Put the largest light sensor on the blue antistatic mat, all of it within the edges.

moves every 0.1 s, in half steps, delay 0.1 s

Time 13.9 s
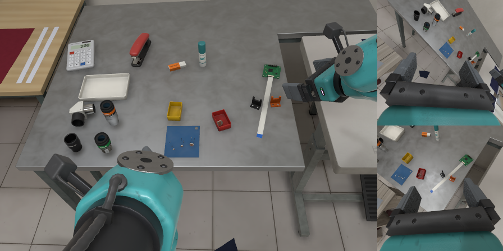C554 R554631380453560564579496562094 L465608309475557578582469549094

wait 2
R495504502499498497500
R488512507495492496500
R480520510494488495500
R472526513493484492500
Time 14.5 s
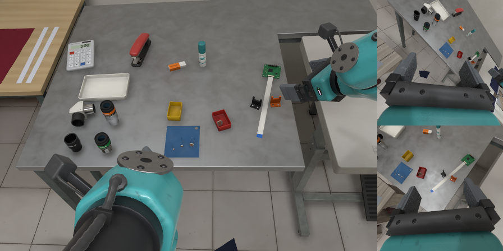C554 R551634381451563560575495566094 L466608309475557578582469549094

R464532516492480489500
R458536518490474489500
R454540518489468490500
R448542517488466492500
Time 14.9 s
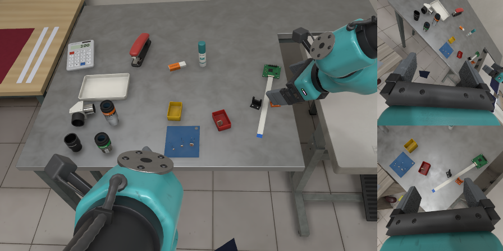C554 R544640384447570548563494577094 L466608309475557578582469549094

R444542516488462492500
R442540515490458498500
R441538512490456502500
R440536509491454505500
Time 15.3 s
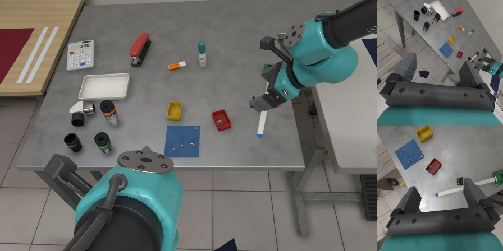C554 R530651388438576521533500594094 L465608310475557578582469549094

R443532508494454508500
R446530508497454512500
R452524504498456514500
R459520503499460515500
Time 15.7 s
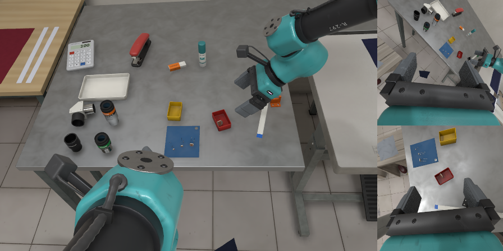C554 R519657389431572499503504600094 L465608309475557578582469549094

R464516501500464518500
R469512501500468518500
R475510501501472516500
R482508500500478513500
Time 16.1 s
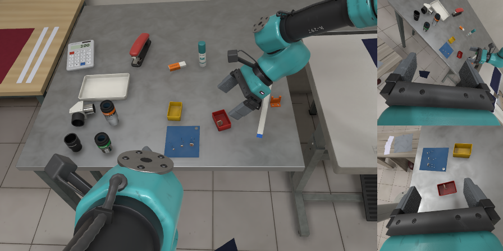C554 R511660389425562478473502596094 L465608309475557578582469549094

R489506499500486509500
R494504499501490507500
R496500500
hold
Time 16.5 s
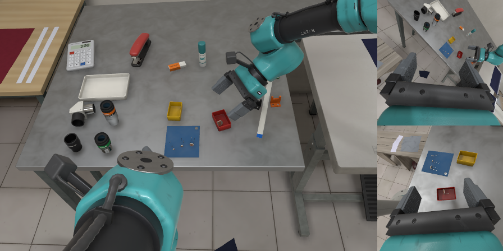C554 R509661389424558472465500594094 L465608310475557578582469549094

hold
hold
R498506499500500500460
R495512497500500500460
R493516497500500500460
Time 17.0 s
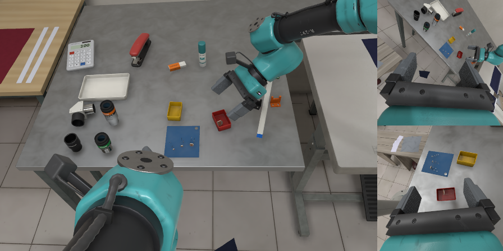C554 R509662389424558472465500594089 L465608309475557578582469549094

R491516496500500500460
R490514498500500500460
R492514498500500500460
R493516497500500500460
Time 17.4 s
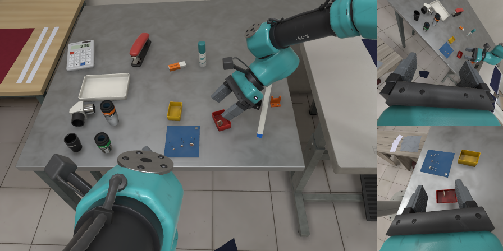C554 R507665388424558472465500594053 L465608309475557578582469549094

R493518497500498500464
R493518497
R495516497
R496516498
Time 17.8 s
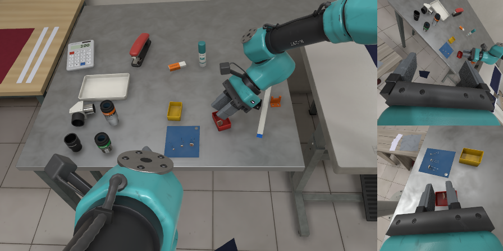C554 R505669387424558471464500593022 L465608309475557578582469549094

R498518499
R500520500
R500518500
R500516500
